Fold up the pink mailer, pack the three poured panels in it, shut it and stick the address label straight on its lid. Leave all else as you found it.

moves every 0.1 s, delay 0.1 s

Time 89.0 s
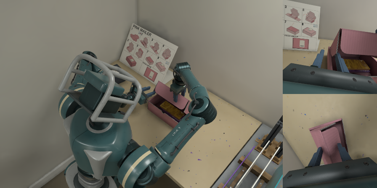C546 R558728466504600506425507434049e562662389 L519738496577525559558513420037e422695507

R499508505503505494500 L455496541511503509500e415508478
R494511503507504491500 L455498535511504510500e422506468
R493515497509502488500e493483494 L455499530511504510500
R493517494510501486500 L452501525513505512500
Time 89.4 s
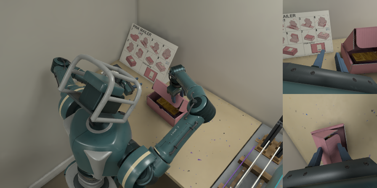C546 R556732466517597514423522440049e559658388 L500736513577525559550534420034e387699494

R493518494511500486500 L449505521516507514500
R494519494511500486500 L448508517518508516500
R495519494511500486500e486491505 L448510514520509518500
R496518495510500487500e491499508 L447510511522510519500
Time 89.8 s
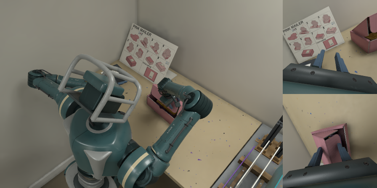C546 R552740463538588530431548446049e554652389 L477739521578527557529564429034e364701471

R496516497509500489500e492502510 L448511508522510520500
R498512498507500492500e494504510 L449511511522510520500
R499508499503500496500e500506506 L450510517522510520500
R499503499496501504500 L452510520521510519500
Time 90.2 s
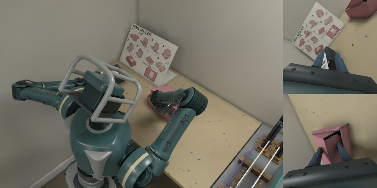C546 R551745462548579538438562451050e552653392 L454743527578530555497589455034e355703450

R499500499490501512500 L455509520520510518500
R499499499486500518500 L465507516515507513500
R498500499484500521500 L478505510509504508500
R497502498483500522500 L490503505504502504500
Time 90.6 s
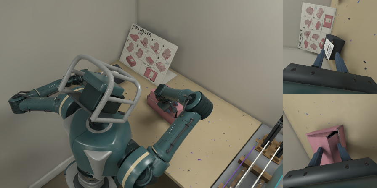C546 R550745462528593522426535442048e559658389 L438746534578532553475595479034e355713442

R497504498483500522500 L497501502501501502500
R496508498484500521500
R497510498486500518500
R497512499492500511500 L501500500
